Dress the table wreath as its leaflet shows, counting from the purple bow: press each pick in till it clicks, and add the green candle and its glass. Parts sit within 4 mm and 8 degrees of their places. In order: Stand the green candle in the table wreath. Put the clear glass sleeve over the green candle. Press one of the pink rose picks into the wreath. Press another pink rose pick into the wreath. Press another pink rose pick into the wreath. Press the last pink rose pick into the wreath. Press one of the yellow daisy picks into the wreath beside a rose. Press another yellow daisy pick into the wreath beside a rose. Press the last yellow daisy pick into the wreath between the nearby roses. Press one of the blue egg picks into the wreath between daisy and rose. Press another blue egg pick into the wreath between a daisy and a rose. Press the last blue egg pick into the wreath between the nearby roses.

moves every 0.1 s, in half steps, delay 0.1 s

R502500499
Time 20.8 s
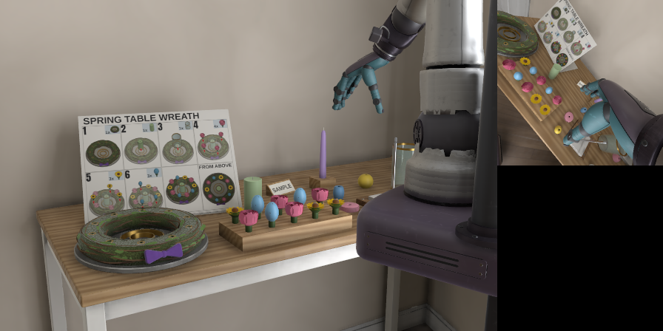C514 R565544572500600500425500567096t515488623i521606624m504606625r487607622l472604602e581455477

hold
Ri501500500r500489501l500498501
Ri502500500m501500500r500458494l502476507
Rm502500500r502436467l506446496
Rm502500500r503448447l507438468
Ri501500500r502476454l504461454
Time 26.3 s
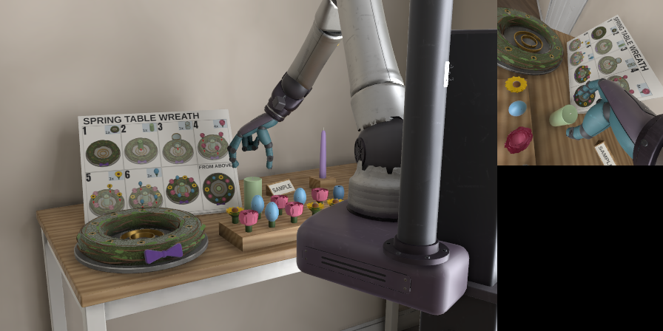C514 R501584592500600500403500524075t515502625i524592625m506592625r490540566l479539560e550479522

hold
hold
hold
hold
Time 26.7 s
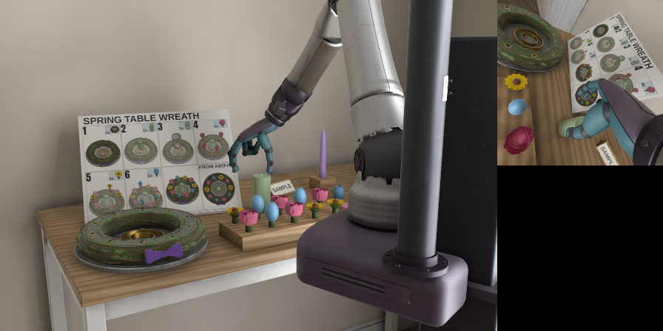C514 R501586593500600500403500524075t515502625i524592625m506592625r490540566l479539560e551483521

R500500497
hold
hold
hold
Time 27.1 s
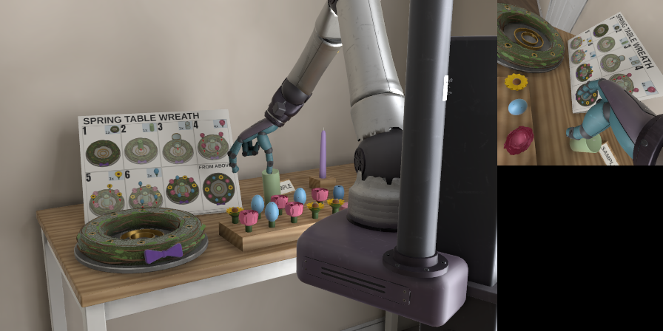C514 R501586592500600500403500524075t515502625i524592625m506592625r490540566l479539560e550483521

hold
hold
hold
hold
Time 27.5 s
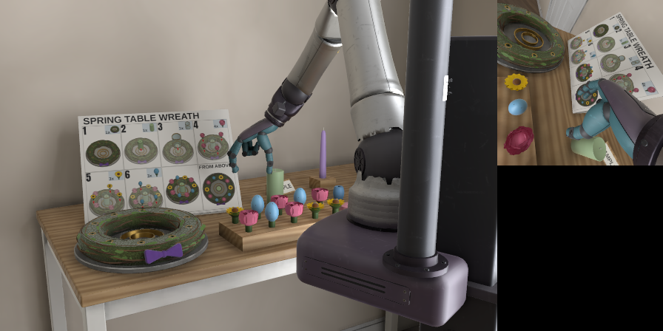C514 R501586592500600500403500524075t515502625i524592625m506592625r490540566l479539560e550483521

hold
hold
R506484505
R513470515500504500500
R530464537502514499500
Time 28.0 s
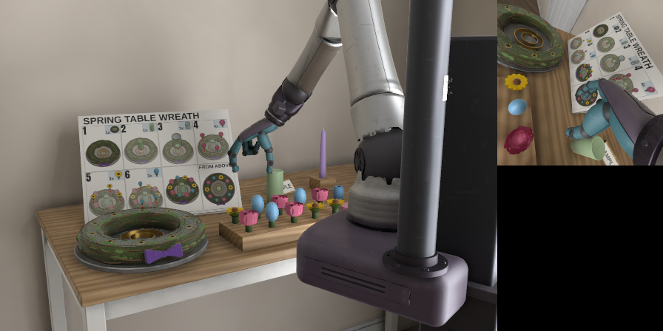C514 R501585593500600500403500524075t515502625i524592625m506592625r490540566l479539560e550483521

R545470558500524500500
R558482579500532500500
R566494586500534500500
R562510581502532499500
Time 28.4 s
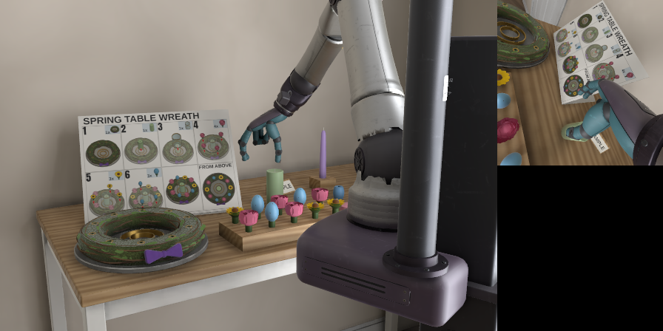C514 R509581603500600500407500537075t515502625i524592625m506592625r490540566l479539560e551483522

R554520570502528499500
R533530545
R518530521
R505522504500502500500
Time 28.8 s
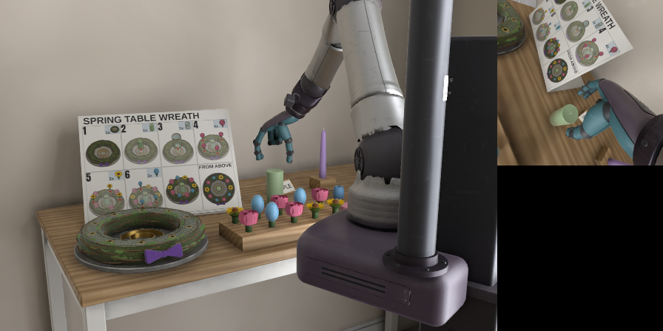C514 R517584615500600500414500550075t515502625i524592625m506592625r490540566l479539560e552487528

hold
hold
hold
hold
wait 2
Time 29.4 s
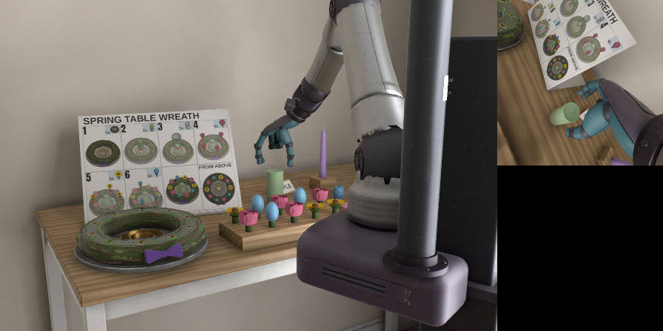C514 R517587615500600500414500551075t515502625i524592625m506592625r490540566l479539560e553489529

R499498498
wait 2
R500514497t500504500i500494500m500495500
R499530498
R498546497t500504500i500494500m500495500
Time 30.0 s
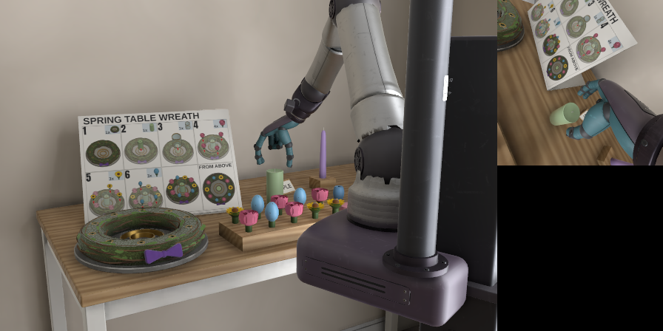C514 R517588615500600500414500551071t515503625i524589625m506590625r490540566l479539560e553489529

R499550498t500504500i500494500m500495500
R500546497t500504500i500494500m500495500
R502540499t500504500i500495500m500495500
R502526499t500504500i500495500m500495500
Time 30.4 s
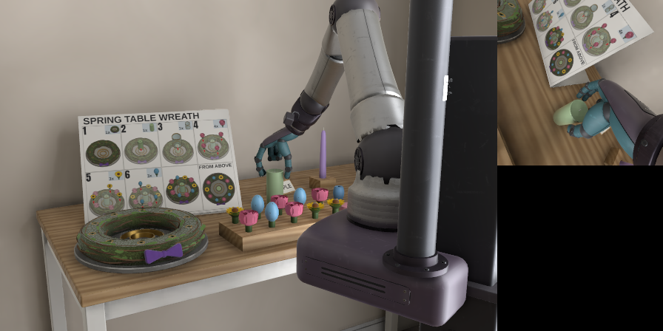C514 R517596615500600500414500551060t515508625i524581625m506584625r490540566l479539560e553492533

R500512497t500504500i500495500m500495500
Rt500504500i500495500m500495500
Rt500504500i500495500m500495500
Rt500504500i500495500m500495500
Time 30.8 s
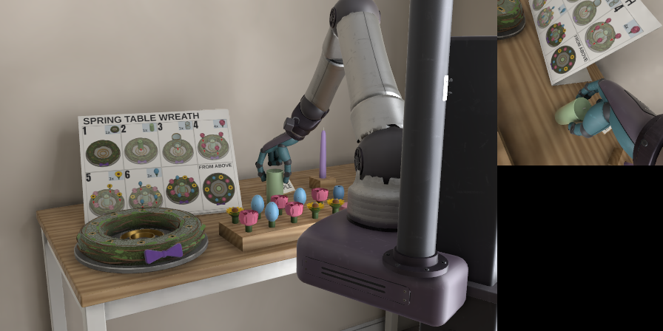C514 R517599615500600500414500551050t515512625i524576625m506578625r490540566l479539560e554494535

Rt500504500i500496500m500495500
Rt501500500i500501500m500495500
Ri500501500m500495500
Rt500505499i500498499m500498499
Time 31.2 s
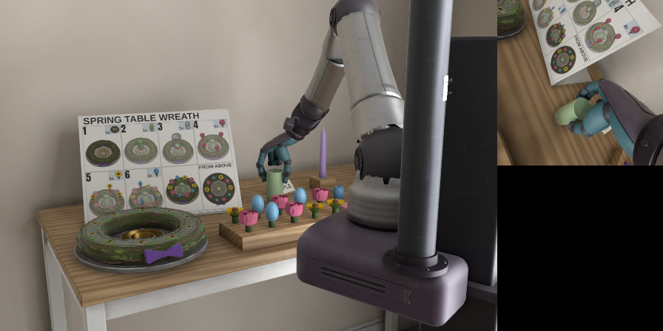C514 R517599615500600500414500551045t515514625i524574625m506573626r490540566l479539560e554494534

Rt500515498i499493499m500495498r500500498l500500498
Rt501524496i499489498m500492497r500500497
Rt501524495i499489498m500490496l501500497
Rt501524495i499488498m500488496r500500497l501501497
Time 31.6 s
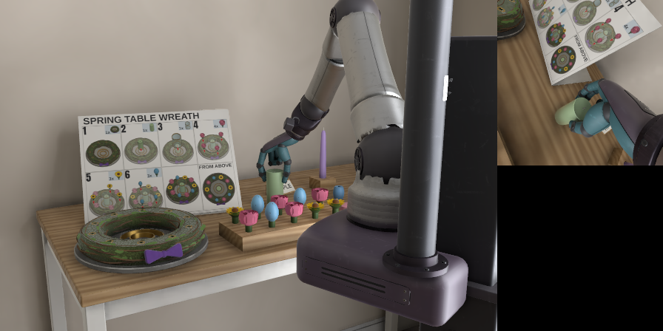C514 R517599615500600500414500551041t515516624i524573625m506572625r490540564l479539558e554494534

R500494497r500500497
R500478497i499487497l501500498
R500456497r500500497l500500498
R494424492
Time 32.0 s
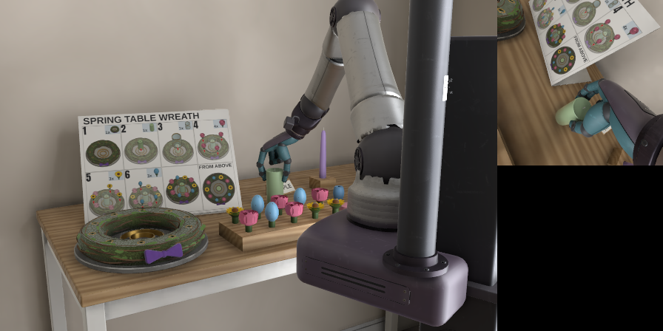C514 R517597615500600500414500551041t515517624i524572625m506572625r490540561l479540555e554493534

R483404483t502524495r500501497l500500498e479458451
R459410461502492499500e475458446
R433432440500482500500i498488498r500501498l500501498e475462449
R417462424500474500500e478472459
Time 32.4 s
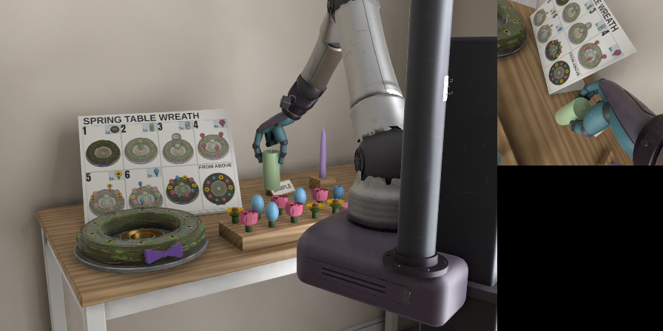C514 R513583611500600500413500549041t514516624i524572625m506572625r490541558l479540553e551487527

R410482418500470500500
R406494413500468500500i498488497r499501499l500501499
R405498411500468500500
R406498413500468500500
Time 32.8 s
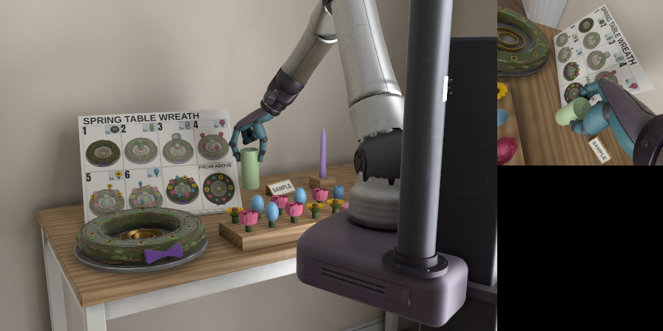C514 R497580597500600500406500533041t514516624i524572626m506572625r490542557l478541551e548482520

R404498414500468500500
R404498414500468500500
R404498414500468500500
R405498411498468501500
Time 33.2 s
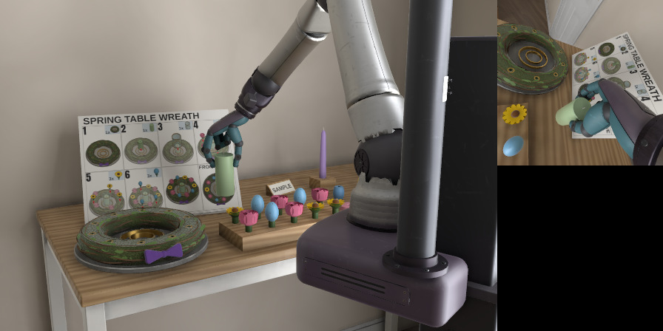C514 R480580583501600501401501514041t514516624i524572625m506572625r490542556l478542551e544481517

R406498413498468501500
R406498413498468501500
R404498414500468500500
R404498414500468500500
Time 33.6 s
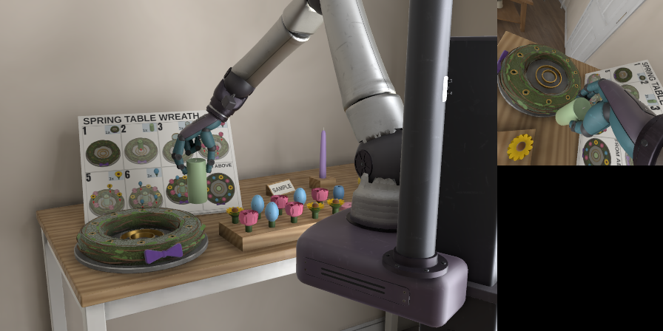C514 R464580568500600500400500495041t514516624i524572625m506572625r490542556l478542551e539481515

R404500414500468500500e452512493
R404498414498470501500
R408502416500470500500
R417518424501474502500
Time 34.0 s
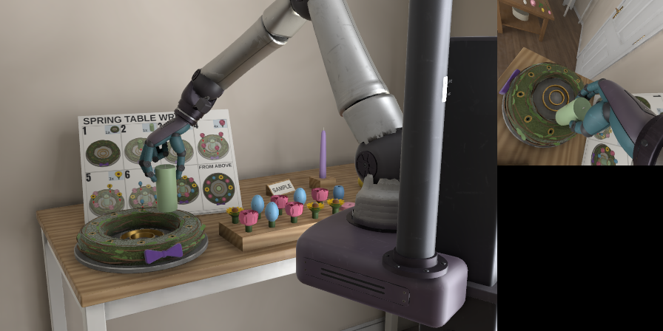C514 R447580553501600500403501477041t515516624i524572625m506572625r490542556l478542551e531483514

R433536435501478502500
R458544459
R479542478498494501500
R495526494
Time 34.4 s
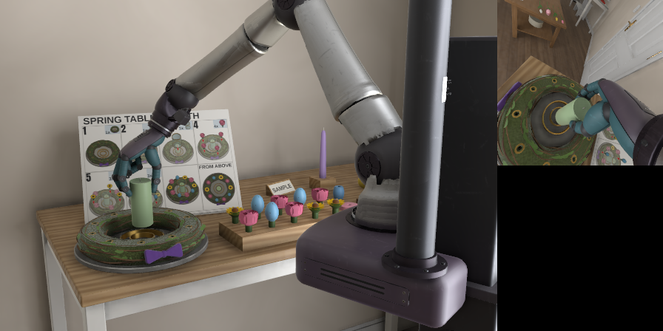C514 R435586543500600501406501465041t515516624i524572625m506572625r490542556l478542551e524487515

R502512499t503524495m500489497r500501499
hold
hold
hold
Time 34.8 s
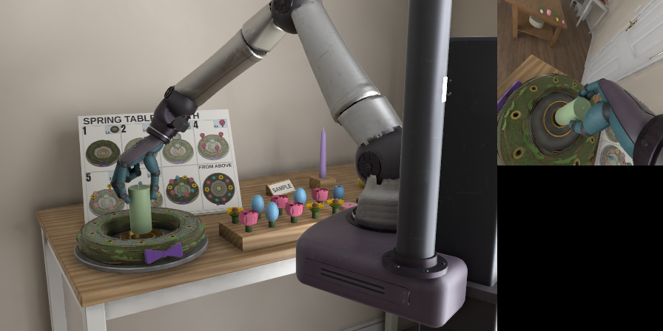C514 R435589543500600500406500465041t515516624i524572625m506572625r490543556l478542551e522489517

hold
hold
R504498502
hold
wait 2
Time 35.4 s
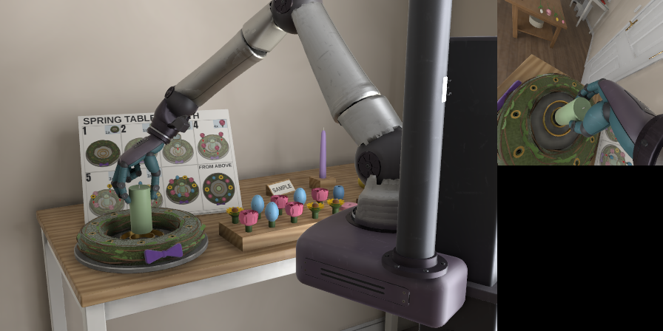C514 R435589543500600500406500465041t515516624i524572625m506572625r490543556l478542551e523489517

hold
R503506498
R503516498
R503524498
R502524499
R502524499
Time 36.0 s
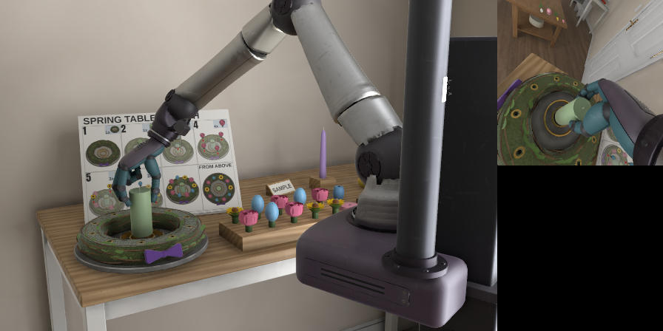C514 R435591543500600500406500465041t515516624i524572625m506572625r490543556l478542551e522490518

R503522500
R503514500
hold
hold
